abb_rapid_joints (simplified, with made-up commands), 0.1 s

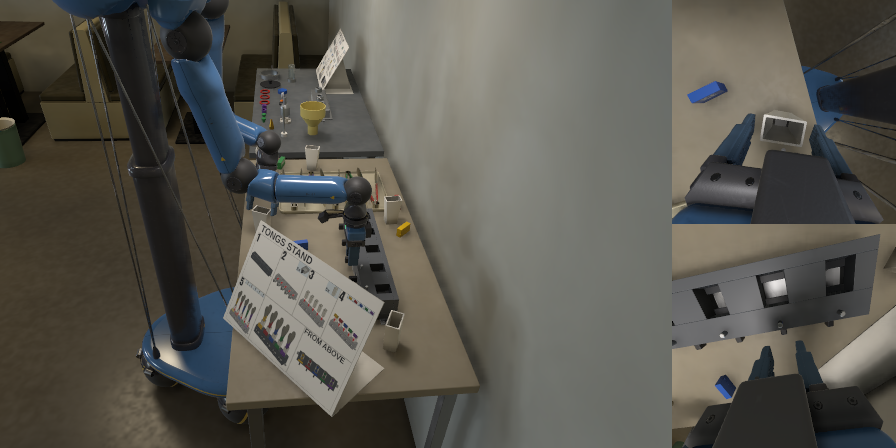R joints 15 9 86 0 -96 -15, 481 -321 122, 0 0 -100, 1 -100 0, 33. L joints -48 -17 109 19 -84 -69, 212 -35 104, -15 -31 -94, -90 44 0, 79. Torso joints 837. Base. Camera 299 -1364 992, 10 81 -58, 99 -10 4
T_ROB_R: MoveAbsJ [14.8,9.4,86.5,0.0,-96.2,-15.3], v10, fine, tool0;
T_ROB_R: g_MoveTo 33.1;
T_ROB_L: MoveAbsJ [-47.8,-17.3,108.5,18.5,-83.8,-69.2], v10, fine, tool0;
T_ROB_L: g_MoveTo 79.0;
Set_torso [837.2];
Set_base [0.0,0.0,0.0];

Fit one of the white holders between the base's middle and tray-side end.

T_ROB_L: MoveAbsJ [-47.9,-17.2,107.0,18.5,-82.4,-69.7], v60, fine, tool0;
Set_base [-0.1,0.1,0.0];
